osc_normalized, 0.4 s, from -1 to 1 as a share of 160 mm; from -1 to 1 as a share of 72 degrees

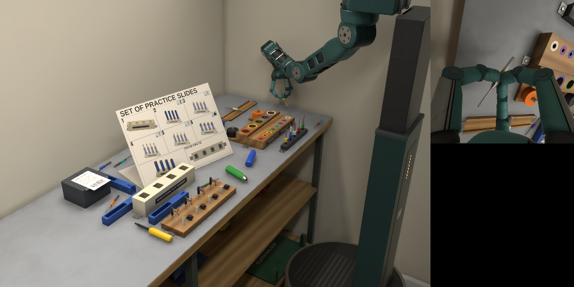R 470 -245 73, -30 25 -92, 18 96 20, 3, tips 0 -12 137, 4 2 136, -11 6 137. Base. Camera -468 1647 922, 51 -72 -46, -82 -57 -2

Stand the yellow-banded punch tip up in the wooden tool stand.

[0.000, 0.000, 0.013, 0.000, 0.000, 0.000, 1.00, 0.000, 0.009, -0.006, -0.013, -0.007, -0.009, 0.011, -0.002, -0.004, 0.000, 0.000, 0.000]
